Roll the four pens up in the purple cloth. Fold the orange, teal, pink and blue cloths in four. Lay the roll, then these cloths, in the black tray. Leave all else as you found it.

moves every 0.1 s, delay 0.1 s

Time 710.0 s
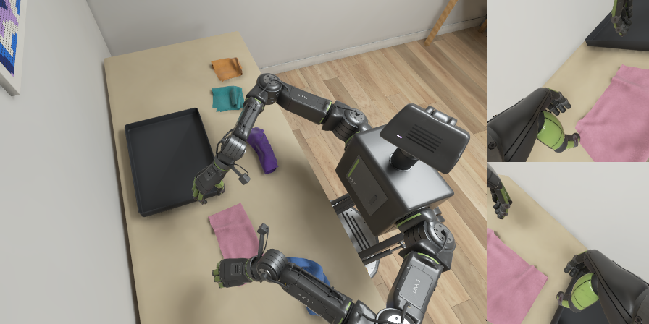C559 R471732359500600495413498450040t515519624i521574625m504574625r487575622l473577609e521691447 L493742298501600504600499494053t515487624i521419625m504419625r487419622l472417610e581685253

R510486528499502501500 L505496510500516501500t500503500i500497500m500497500r500497500l500497500
R510487527499502501500 L504497510500516501500
R510488527499502501500 L504497510500516501500t500503500i500497500m500497500r500497500l501499501
R509489528499502501500e516499524 L504498510499516501500l501498500
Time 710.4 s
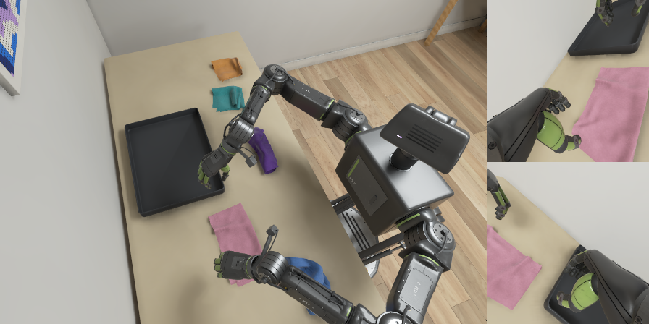C559 R475727372498600493412495453040t515519624i521574625m504574625r487575622l473577609e527691458 L494741303501600504595500470059t515490624i521416625m504416625r487416622l472413610e581688252

R509490528499502501500 L503500511499516501500t500503500i500497500m500497500r500497500
R509491528499503501500 L503501512500516500500l500497499
R508492528498503500500 L503502513500516500500t500503500i500497500m500497500r500497500l500497499e495506503
R508492529498502500500 L503503514499516501500
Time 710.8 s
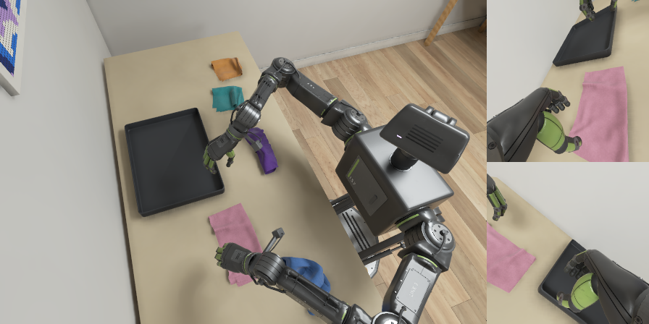C559 R479723384497599491410493457040t515519624i521574625m504574625r487575622l473577609e535692468 L495742308501600503585500447065t515493624i521413625m504413625r487413622l473410609e579691253

R508491529498502500500 L502503515499516501500t500503500i500497500m500497500r500497500
R508492529499503500500 L502504515500516501500l500499500
R508493529499503500500 L502506515500516501500t500503500i500498500m500498500r500497500l500498499
R507494528498503500500 L501507516500516501500
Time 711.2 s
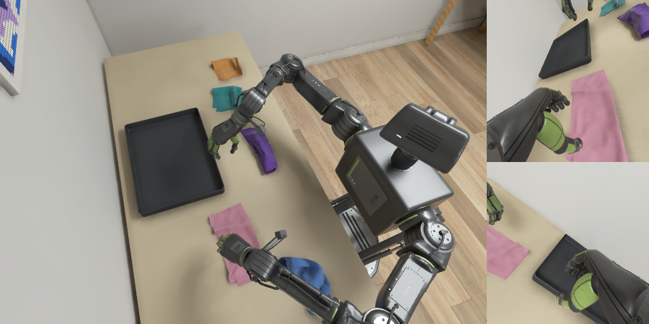C559 R481720395496599488409492460040t515519624i521574625m504574625r487575622l473577609e542695475 L496743314500600502572501430070t515496624i521410625m504410625r487410622l473409608e576694255

R507494529498503500500 L501507517500516501500t500502500i500498500m500498500r500498500l500498499
R507495530498503500500 L501509518500516501500
R507496529498503500500 L501509518500516501500t500501500m500498500r500499500
R505498523498502500500 L501508515500513501500t500501500
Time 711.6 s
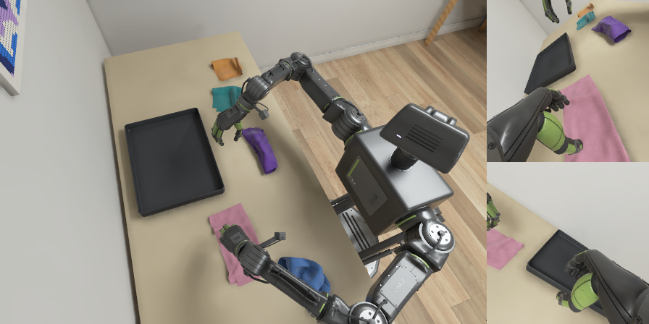C559 R484719408495599485407490464040t515519624i521574625m504574625r487575622l473577609e551699483 L496747322500600502553502415074t515498624i521408625m504409625r487408622l473409609e571700259

R504498516499501500500 L501506511500509501500
R503498508
L501500500500501500500
hold
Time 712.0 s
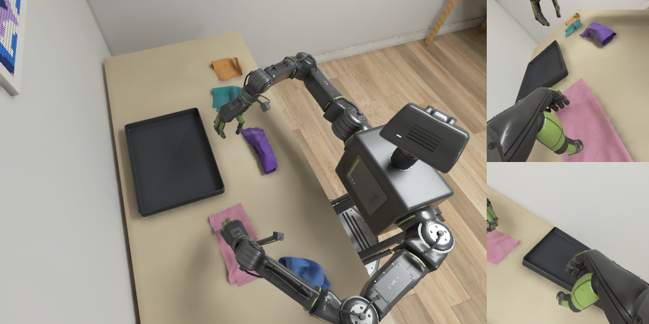C559 R485718415495598483407489466040t515519624i521574625m504574625r487575622l473577609e557701486 L496750326499600502543502410075t515498624i521408625m504408625r487408622l473409609e568703262

R501499499
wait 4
L501499499
L501499498
Le499495501
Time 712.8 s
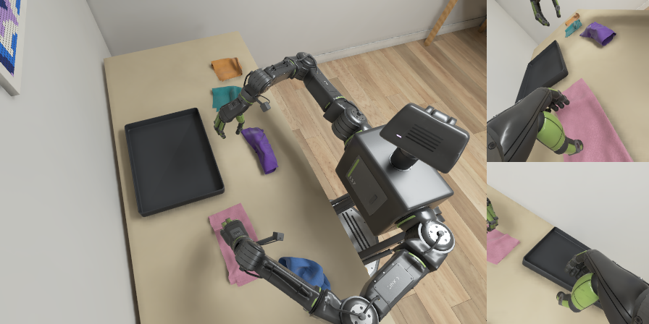C559 R485718414495599484407490466040t515519624i521574625m504574625r487575622l473577609e557701486 L496750326499600502543502410075t515498624i521408625m504408625r487408622l473409609e568703262

hold
hold
L501501500
L500505500500501500500
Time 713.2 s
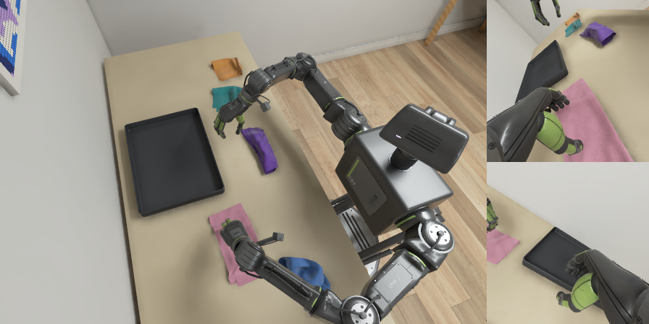C559 R485718414495599484407490466040t515519624i521574625m504574625r487575622l473577609e557702486 L496750325499600502543502410075t515498624i521408625m504408625r487408622l473409609e568702262

L500510500500502500500
L500513500500502500500
L501514500
L501513500500501501500
